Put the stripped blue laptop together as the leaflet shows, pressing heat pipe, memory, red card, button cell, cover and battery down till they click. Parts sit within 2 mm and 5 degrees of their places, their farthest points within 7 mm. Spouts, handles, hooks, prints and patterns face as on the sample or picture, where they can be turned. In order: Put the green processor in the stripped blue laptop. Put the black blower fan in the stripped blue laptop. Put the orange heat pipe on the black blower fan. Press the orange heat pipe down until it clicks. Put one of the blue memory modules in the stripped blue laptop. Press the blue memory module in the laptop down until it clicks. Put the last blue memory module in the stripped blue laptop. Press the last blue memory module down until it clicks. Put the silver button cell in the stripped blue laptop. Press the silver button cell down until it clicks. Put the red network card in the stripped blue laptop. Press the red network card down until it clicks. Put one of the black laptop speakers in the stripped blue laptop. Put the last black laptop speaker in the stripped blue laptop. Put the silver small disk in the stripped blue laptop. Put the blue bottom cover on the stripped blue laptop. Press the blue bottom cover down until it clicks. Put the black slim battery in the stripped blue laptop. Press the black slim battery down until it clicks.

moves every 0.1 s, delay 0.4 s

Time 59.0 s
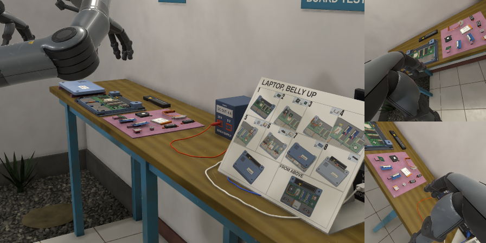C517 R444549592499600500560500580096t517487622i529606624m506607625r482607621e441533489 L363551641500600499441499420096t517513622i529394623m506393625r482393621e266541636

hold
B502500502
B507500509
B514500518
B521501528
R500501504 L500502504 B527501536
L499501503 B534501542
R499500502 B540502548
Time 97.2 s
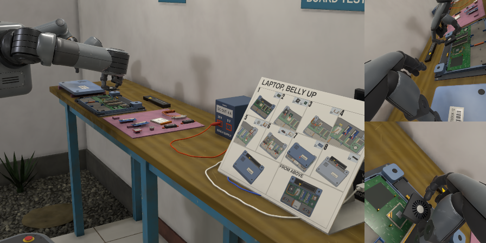C517 R421607760499600500579501561024t516519608i526574609m506544564r487542557e438564660 L385595812523597489413526543096t517513622i529394623m506393625r482393621e283564780

R488517515501510499500
R495517507500505500500
R499511502t504510497r500501500
R500503500501500500500
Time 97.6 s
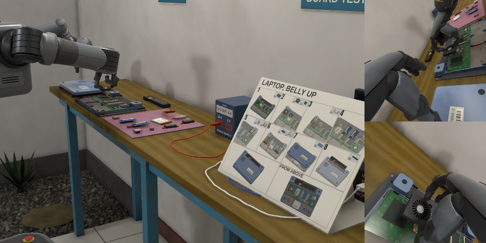C517 R414611769499600500591501541024t516519608i526574609m506544564r487542557e430564672 L385595812524597489413526543096t517513622i529394623m506393625r482393621e283564780

hold
hold
R500501499499496499500
R500502499498492499500
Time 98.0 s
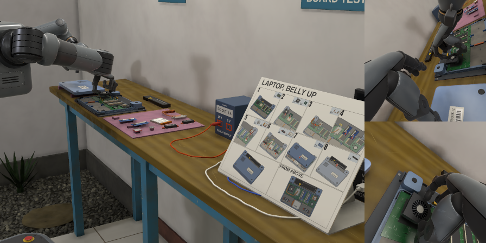C517 R412616773499600500594501535024t517518608i526574609m506544564r486543557e424567678 L385595812524597488413526543096t517513622i529394623m506393625r482393621e283564779

R500501499498491499500
R500501499498492499500
R500500500499495499500
R499500500
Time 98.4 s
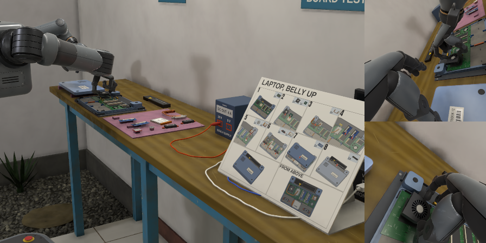C517 R411617772500600499592500540024t518518608i526574609m506544564r486543557e425567677 L385595812524596488413526543096t517513622i529394623m506393625r482393621e283564780

hold
hold
R501502500500499500500
R501504500
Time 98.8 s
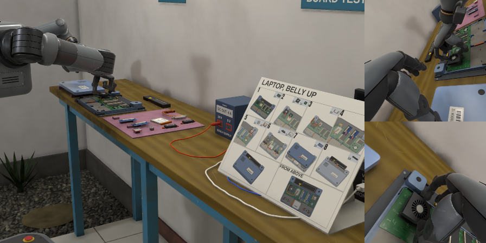C517 R411617772502600497588500547024t518518608i526574609m506544564r486543557e426566677 L385595812524596488413526543096t517513622i529394623m506393625r482393621e283564780

R501506500
R500506500
hold
hold
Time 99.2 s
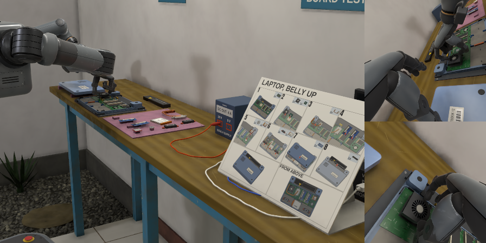C517 R412618772502600497588500548024t518518608i526574609m506544564r486543557e426567676 L385595812524596488413526543096t517513622i529394623m506393625r482393621e283564780

Rt501510498
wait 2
R500500500
R500497499
R500494500
R500492500
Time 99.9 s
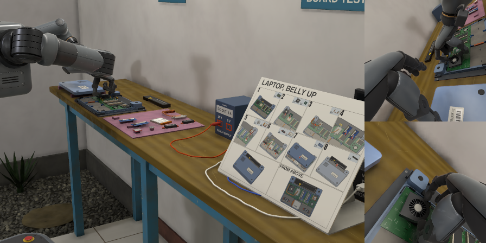C517 R412619772502600498588500548023t518519607i526573608m506544564r486543557e426567676 L385595812524596488413526543096t517513622i529394623m506393625r482393621e283564780

hold
hold
hold
R500501499503503502500
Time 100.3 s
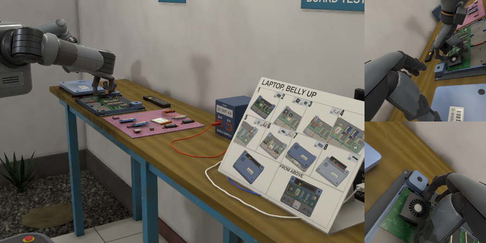C517 R412617772501600497588500548023t517519608i526573608m506544564r486543557e426567676 L385595812524596488413526543096t517513622i529394623m506393625r482393621e283564780

R500501497507505505500e507504491
R501502496509506506500
R501503496508506505500
R501502498505504503500
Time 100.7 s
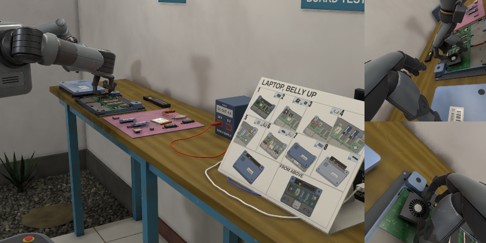C517 R412617772501600498588500548023t517519608i526573608m506544564r486543557e426567676 L385595812524596488413526543096t517513622i529394623m506393625r482393621e283564780

R500500499
hold
hold
R500502500
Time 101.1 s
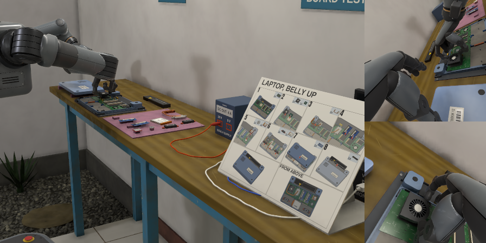C517 R412618771494599510592502540023t517519608i526573608m506544564r486543557e429570672 L385595812524596488413526543096t517513622i529394623m506393625r482393621e283564780

R500504500
R500506500
R500507500
hold
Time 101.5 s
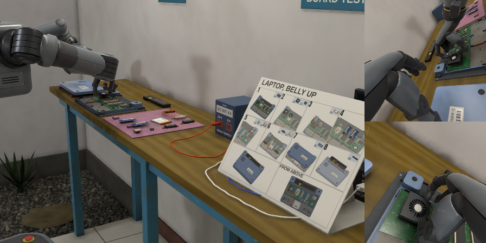C517 R412618771494599511592502539023t517519608i526573608m506544564r486543557e429570671 L385595812524596488413526543096t517513622i529394623m506393625r482393621e283564780

hold
hold
Rt501505499i500495499
Rt501500500i500499500
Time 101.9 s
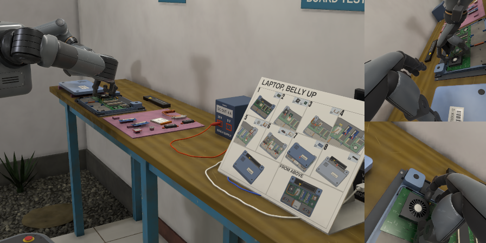C517 R412620771494599510592502539023t517519608i526573608m506544564r486543557e428571671 L385595812524596488413526543096t517513622i529394623m506393625r482393621e283564780

Rt500499500i500501500
Rt500498500i500502500
Rt499497500i500503500
R500501500t500495502i501505502m500499504r500498504
Rm500500506r500498506
Rt500497501m500501507r500498507
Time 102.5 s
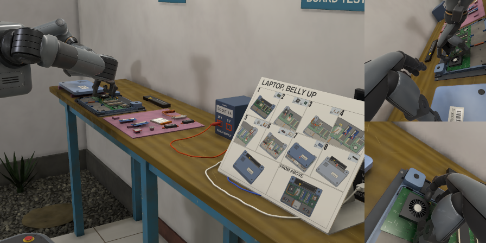C517 R412620771494599511592502539024t517519608i526573609m506544564r486543557e428571671 L385595812524596488413526543096t517513622i529394623m506393625r482393621e283564780

Rm500500506r500499505
Rm500500505r500499504
R500497499m500499504
R500492499r500500502
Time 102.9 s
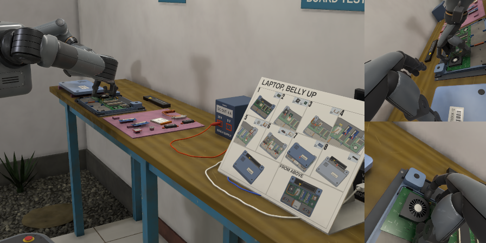C517 R412620771494599511592502539031t517514610i527579611m506544569r487541562e428571671 L385595812524596488413526543096t517513622i529394623m506393625r482393621e283564780

R500489500
R500488500
R500491500
R500496500
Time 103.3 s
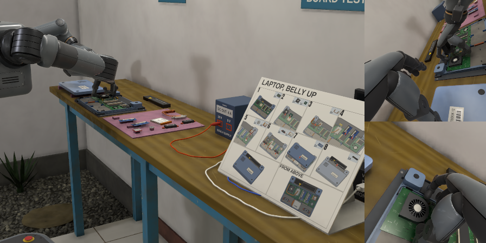C517 R412619771494599511592502539031t517513609i527579611m506544574r487540566e429571671 L385595812524596488413526543096t517513622i529394623m506393625r482393621e283564780

hold
hold
R502492498500499500500t500503498i500498498
R507484494500497500500t500505498i499495498
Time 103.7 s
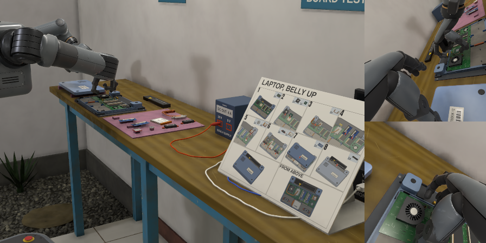C517 R412615771494599511592502539031t517513609i527579611m506543575r487540567e429570671 L385595812524596488413526543096t517513622i529394623m506393625r482393621e283564780

R517482484500492499500e519489481
R527485475499487499500i500499500e527488466
R533490470499485500500t500503500i500498500e528491456
R535496467498484500500t500501500e525493451
R536499467498483499500e520493451
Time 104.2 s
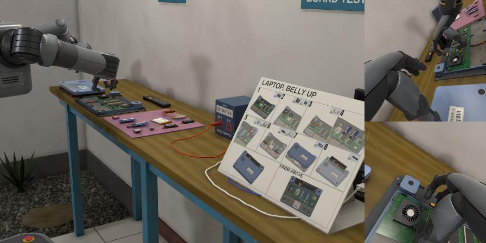C517 R414611769493599510590501543026t517517608i527576609m506543575r487540567e433567667 L385595812524596488413526543096t517513622i529394623m506393625r482393621e283564779

R536500467499483499500t501505499i500494498m500500498r500500498e516491450
R536500467499483499500t500501500i500498500m500501500r500499500e512489450
R536500466499483500500i500501500m500500501r500500501e508486452
R536500466499483500500i500503501m500500501r500500501
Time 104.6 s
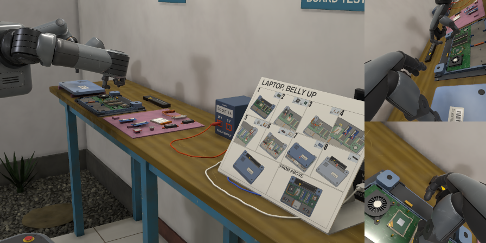C517 R428607756493600507578501563023t517519608i526573609m506543575r487540567e444563646 L385595812524596488413526543096t517513622i529394623m506393625r482393621e283565780

R536500467499482499500t500498500
R536500467499482499500t500499500
R536499467499483499500
R536500467499483499500
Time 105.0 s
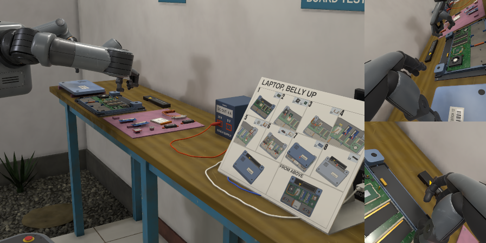C517 R442607743493600504562501579020t517521607i526571608m506544574r487540566e447559630 L385595812524596488413526543096t517513622i529394623m506393625r482393621e283564780

R536500467499483499500
R536500467499482498500
R535500467500482498500
R535500467500483499500
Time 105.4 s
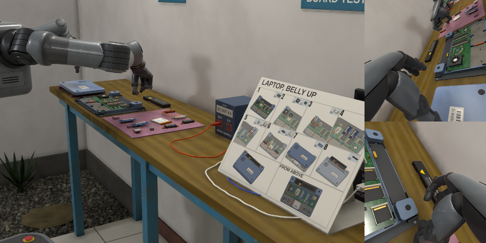C517 R458607728494600502539501592022t517520607i526573609m506544575r487540567e446552613 L385595812524596488413526543096t517513622i529394623m506393625r482393621e283564780

R536500467500483499500
R535501467500482499500
R534504468500483499500e502503505
R529510473500485499500
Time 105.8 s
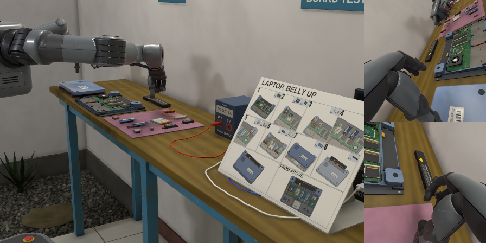C517 R476607711497600500510500599022t517520607i526573609m506544575r487540567e444547603 L385595812524596488413526543096t517513622i529394623m506393625r482393621e283564780

R525514478500487499500
R515518486499492499500
R507517493
R502511497500499500500
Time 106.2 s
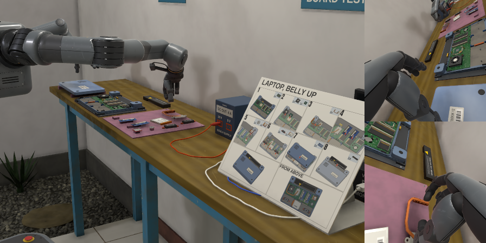C517 R491609696499600500486499599022t517520607i526573609m506544575r487540567e444548604 L385595812524596488413526543096t517513622i529394623m506393625r482393621e283564780

hold
hold
hold
R500504503500500499500
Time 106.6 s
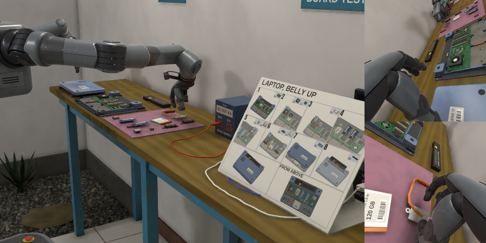C517 R497615691500600500476500597022t517520607i526573609m506544575r487540567e444552606 L385595812524597488413526543096t517513622i529394623m506393625r482393621e283564780

R499508505501500498500
R499511505
R499511503501501499500
R500511501
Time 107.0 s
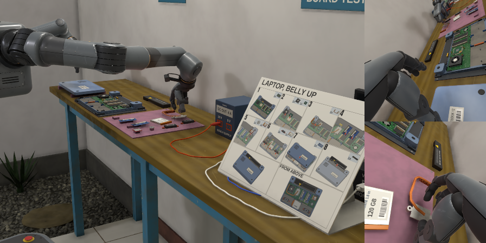C517 R497616691500600500475500597022t517520607i526573609m506544575r487540567e444552606 L385595812524596488413526543096t517513622i529394623m506393625r482393621e283564780

R500509500
hold
hold
hold
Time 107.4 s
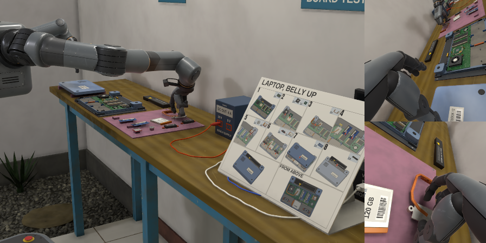C517 R497622693502600502476499597022t517520607i526573609m506544575r487540567e444555607 L385595812524596488413526543096t517513622i529394623m506393625r482393621e283564780

hold
R500500500
Rt500505500i500495500
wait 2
Ri500495500
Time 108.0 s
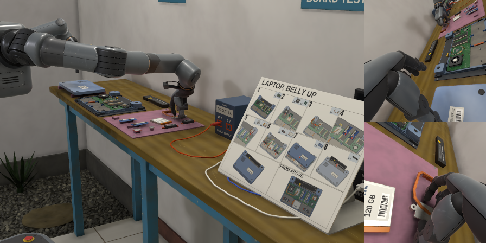C517 R497623693502600502476499597022t517520607i526573609m506544575r487540567e444555607 L385595812524596488413526543096t517513622i529394623m506393625r482393621e283564780

Rt500501500i500495500
Rt500502500
Rt500500499i500499500
Rt501502499i500498499m500500498r500500498
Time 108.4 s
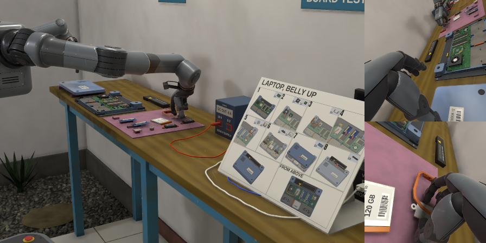C517 R497623693502600502476499597015t517524607i526568609m506544575r487540567e444555607 L385595812524596488413526543096t517513622i529394623m506393625r482393621e283564780

Rm500500497r500500497
Rt501505499i500495498
Rt500505499m500500497r500500497
Rt500505498i500493497m500500497r500500497
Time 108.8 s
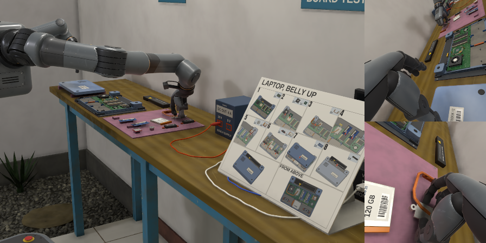C517 R497623693502600502476499597014t517524608i526565609m506544575r487540567e444555607 L385595812524596488413526543096t517513622i529394623m506393625r482393621e283564780

Rt500506498m500500497
R500497500t500507498i499492497m500500497r500500497
R500490500
R499481501t501508497i499491496m500500497r500500497
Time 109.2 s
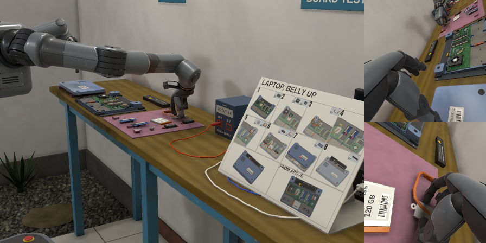C517 R497623693502600502476499597014t518525608i526566609m506544571r487540563e444555607 L385595812524596488413526543096t517513622i529394623m506393625r482393621e283564780

R496476503
R490476508499499500500m500500497r500501498e501486499
R483478514
R476482521
